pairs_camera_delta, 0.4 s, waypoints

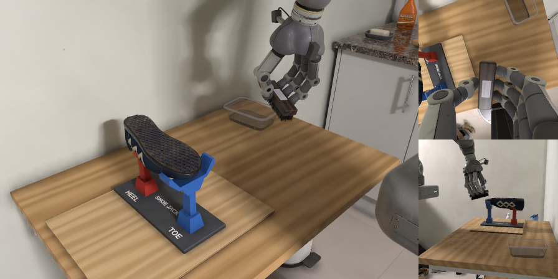R 163 -115 862, -16 72 68, 92 -13 36, 28, tips 0 -30 175, 30 22 178, 0 21 178, -30 21 178. Base. Camera 588, -1 -87 -49

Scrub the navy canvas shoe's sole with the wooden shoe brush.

position x=+1 y=-27 z=+96 rotation rx=+4.1 ry=-7.6 rz=-2.2 grip=-15 thumb thumb_x=+0 thumb_y=+24 thumb_z=-8 index index_x=+0 index_y=-13 index_z=-5 middle middle_x=+0 middle_y=-14 middle_z=-5 ring ring_x=+0 ring_y=-13 ring_z=-4 | base forward=+0 left=+0 turn_left=+0.0
